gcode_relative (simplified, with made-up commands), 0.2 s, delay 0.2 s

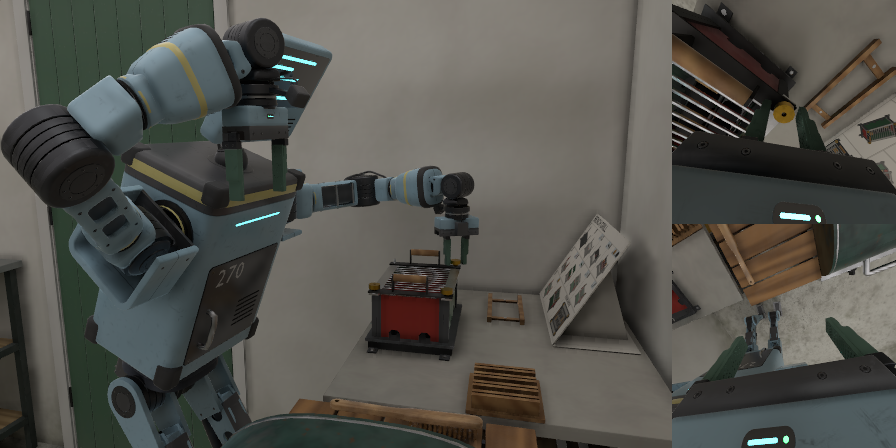R 325 -266 442, 0 0 -100, 0 -100 0, 110. L 467 495 162, 0 0 -100, 82 57 0, 36. Base. Camera 772 -968 532, -41 90 -18, 91 41 -2

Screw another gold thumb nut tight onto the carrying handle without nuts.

T2 G91 G1 X0.0 Y0.1 Z0.3 A0.0 B0.0 C1.1 S1.1
